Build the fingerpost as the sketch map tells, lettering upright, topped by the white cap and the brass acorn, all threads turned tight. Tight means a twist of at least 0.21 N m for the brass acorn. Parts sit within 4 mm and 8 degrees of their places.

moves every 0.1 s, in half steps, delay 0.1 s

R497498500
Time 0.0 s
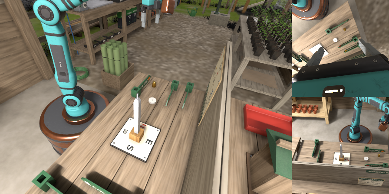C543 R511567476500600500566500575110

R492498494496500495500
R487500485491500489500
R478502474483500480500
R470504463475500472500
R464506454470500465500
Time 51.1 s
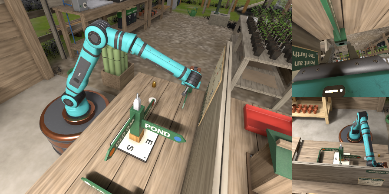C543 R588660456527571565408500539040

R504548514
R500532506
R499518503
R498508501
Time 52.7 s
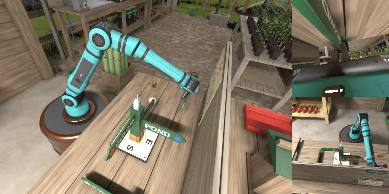C543 R589670459528571565408500539008

R478404483499510498500
R463382468499518498500
R445376450501526497500
R430384436502532499500
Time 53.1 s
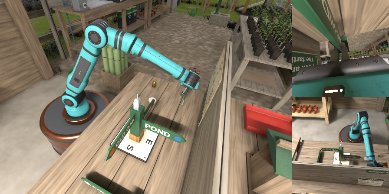C543 R587660457530571564410500543008

R418398425502536499500
R411408422500540500500
R409414418500542500500
R408416418500542500500
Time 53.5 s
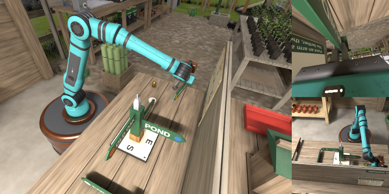C543 R576643446542570558419500559008

R406418417500542500500
R407418417500542500500
R405418414499542499500
R404420415498542499500
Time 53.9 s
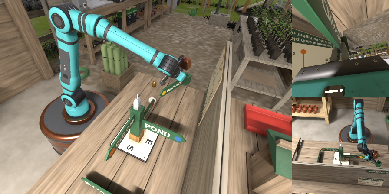C543 R561631433554570546435500576008

R402422413498544499500
R402424412500544500500
R401424412500544500500
R402424410500544500500
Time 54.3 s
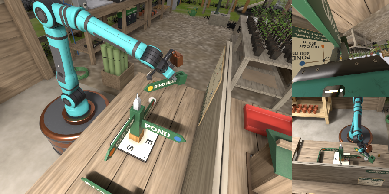C543 R547619419564570532455500589008

R401426411500544500500
R401426411500544500500
R399424411500544500500
R400424411498544500500
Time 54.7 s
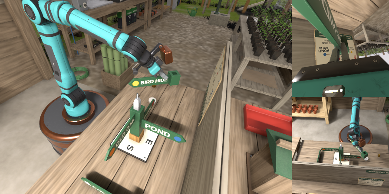C543 R531608405569570516477500597008

R399424412498546500500
R399426410498546500500
R398428407500546500500
R396432406500544500500
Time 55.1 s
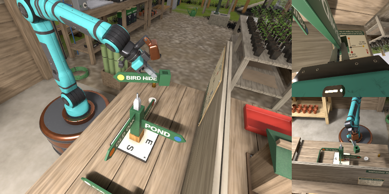C543 R516597391571570499502500600008

R398438402500544500500
R399442401498542500500
R409454410498538500500
R422466423498532501500
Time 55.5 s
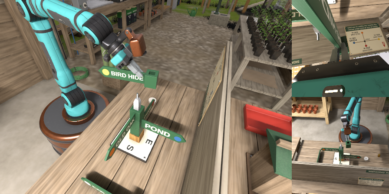C543 R500588376569570482525500597008

R442484443498524501500
R460496461498516501500
R478502479
hold
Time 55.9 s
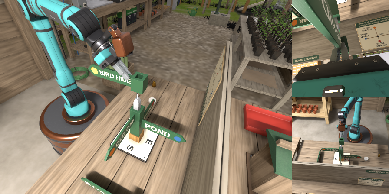C543 R489584365565570472540500592008

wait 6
R499496503
hold
hold
R497508503502502499500
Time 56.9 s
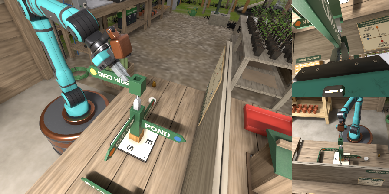C543 R488585364565570470541501591008

R497522503
R497538503
R499546503
R499546503501500502500
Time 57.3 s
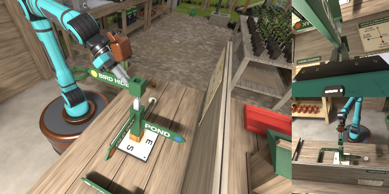C543 R488589364564570470542500591008

R497544503
R496540502
R496540502
R498542501
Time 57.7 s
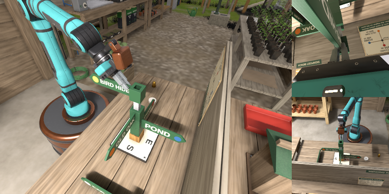C543 R488597365564571471542500591008

R497548503
R498548501
R496544502
R496534502
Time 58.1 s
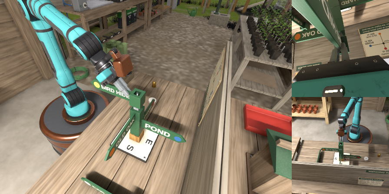C543 R488604364564571471542500591008

R496524502
R497512503
hold
R498500501
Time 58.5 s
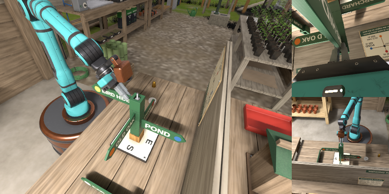C543 R488610364564571471542500591008

hold
hold
R498500501500500500532
hold
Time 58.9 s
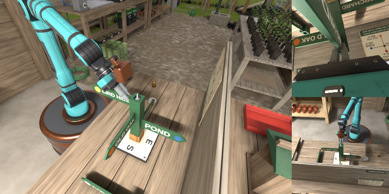C543 R488610364564571471542499591008

hold
hold
hold
hold
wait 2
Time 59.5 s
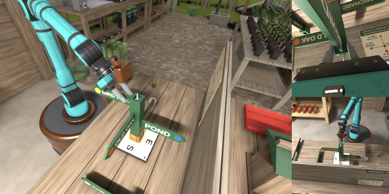C543 R488610364564571471542499591040

R485476511
R474454525500498500500
R472434555497492499500
R484434584497486495509
R508470610497480493500
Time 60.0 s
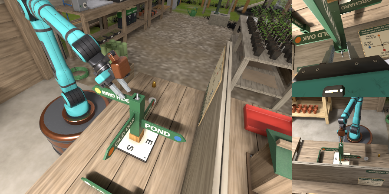C543 R485605367565571471541500591040

R528512623497476493508
R542554623498474494500
R549578619498474494509
R550592612500474494500
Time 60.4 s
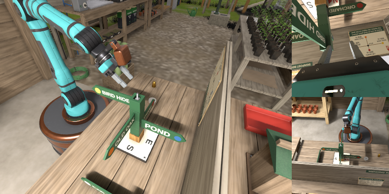C543 R488603385570568477530500595057

R549600609500474494508
R548604604501474494500
R548606602499474494506
R547608599499476492500
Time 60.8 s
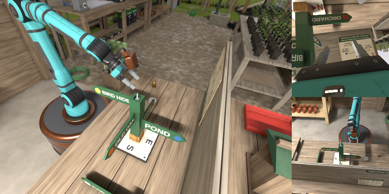C543 R496619402574566487517500599074

R546610599499476492500
R548610598501476494500
R549612595502478498500
R553614588502480502500
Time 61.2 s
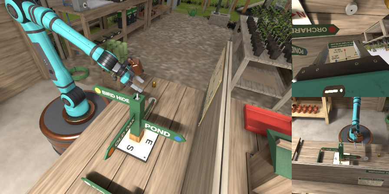C543 R504636418578563496504501600080

R557616578500482504500
R551608559500486504500
R542594540500490504500
R529570522
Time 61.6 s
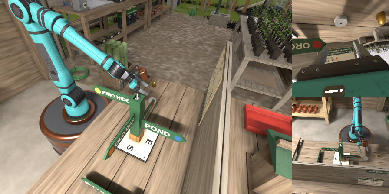C543 R513654430577564504494501600080

R519548511
R510528505
hold
hold
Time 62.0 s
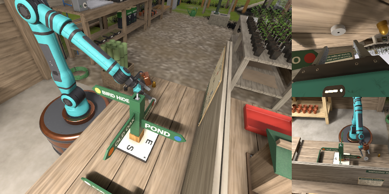C543 R517663433576564506492501600080

hold
hold
R508512501
R520526502
R528546502
